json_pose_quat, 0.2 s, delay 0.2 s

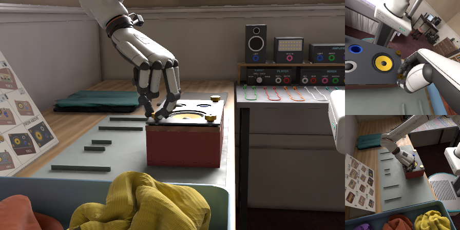R 576 107 137, 0 -1 -100, -95 32 0, 15, tips 20 49 175, 34 85 177, 9 85 176, -14 61 79, -31 59 72. Base. Camera 258 999 347, 29 -93 -23, -96 -29 -2
{"arm": {"position": [0.576, 0.107, 0.137], "rotation": [0.002, 0.585, -0.811, 0.002], "gripper": 0.015, "thumb": [0.020, 0.049, 0.175], "index": [0.034, 0.085, 0.177], "middle": [0.009, 0.085, 0.176], "ring": [-0.014, 0.061, 0.079], "little": [-0.031, 0.059, 0.072]}, "base": [0.000, 0.000, 0.000]}

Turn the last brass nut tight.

{"arm": {"rotation": [0.002, 0.584, -0.811, -0.001], "gripper": 0.000, "thumb": [0.025, 0.070, 0.168], "index": [0.032, 0.075, 0.174], "middle": [0.009, 0.078, 0.174], "little": [-0.030, 0.059, 0.073]}}
